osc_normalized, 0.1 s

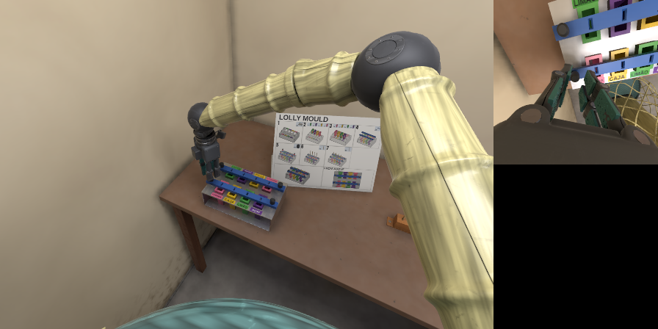R 624 368 156, 0 1 -100, -55 -84 -1, 25. Base. Camera 126 31 778, 66 26 -71, 37 -93 0

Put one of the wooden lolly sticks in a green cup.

[0.018, -0.110, 0.055, -0.001, -0.002, 0.021, 0.56, 0.000, 0.000, 0.000]
